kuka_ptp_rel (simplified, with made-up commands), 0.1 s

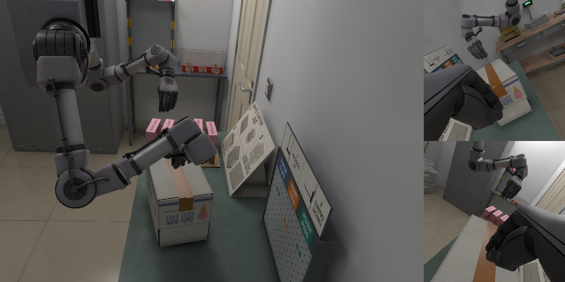R joints 0 36 121 92 -97 -51, 339 -229 1145, -17 25 -95, 2 97 25, 0, tips 14 41 124, 21 51 125, 5 50 125, -11 51 121, -29 52 109. L joints -2 24 128 81 -101 -45, 325 168 1145, -16 -27 -95, -8 96 -26, 0, tips 15 -41 124, 21 -51 125, 5 -50 125, -11 -51 122, -29 -52 109. Torso joints 694. Base. Camera 220 -1102 1803, 22 82 -53, 97 -21 8

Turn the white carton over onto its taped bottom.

R: PTP_REL {A1 -0.06, A2 -0.16, A3 0.07, A4 -0.11, A5 -0.04, A6 0.04}
L: PTP_REL {A1 -0.08, A2 0.28, A3 0.04, A4 0.17, A5 0.16, A6 0.01}
SET_base({forward 0.4, left -21.6, turn_left 0.30})
